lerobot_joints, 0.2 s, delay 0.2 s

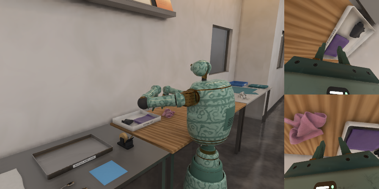R joints 69 25 -53 77 89 -117 60, 615 -192 134, 23 -1 -97, -29 95 -8, 44. L joints 86 39 -76 115 100 -107 32, 507 135 210, 37 -9 -93, 90 28 33, 38. Torso joints 323. Base. Camera -554 1325 706, 68 -70 -22, -71 -70 -1
{"right_j1.pos": 69.0, "right_j2.pos": 24.7, "right_j3.pos": -53.2, "right_j4.pos": 77.2, "right_j5.pos": 88.7, "right_j6.pos": -116.6, "right_j7.pos": 59.8, "right_grip.pos": 40, "left_j1.pos": 86.3, "left_j2.pos": 39.4, "left_j3.pos": -76.1, "left_j4.pos": 114.8, "left_j5.pos": 99.7, "left_j6.pos": -107.3, "left_j7.pos": 31.9, "left_grip.pos": 34, "t1.pos": 322.5, "forward.pos": 0.0, "left.pos": 0.0, "turn_left.pos": 0.0}

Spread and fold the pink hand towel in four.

{"right_j1.pos": 68.2, "right_j2.pos": 25.6, "right_j3.pos": -51.3, "right_j4.pos": 71.0, "right_j5.pos": 85.9, "right_j6.pos": -112.1, "right_j7.pos": 66.1, "right_grip.pos": 43, "left_j1.pos": 86.8, "left_j2.pos": 44.9, "left_j3.pos": -75.1, "left_j4.pos": 123.4, "left_j5.pos": 101.0, "left_j6.pos": -106.2, "left_j7.pos": 37.8, "left_grip.pos": 34, "t1.pos": 322.6, "forward.pos": 0.0, "left.pos": 0.0, "turn_left.pos": 0.0}
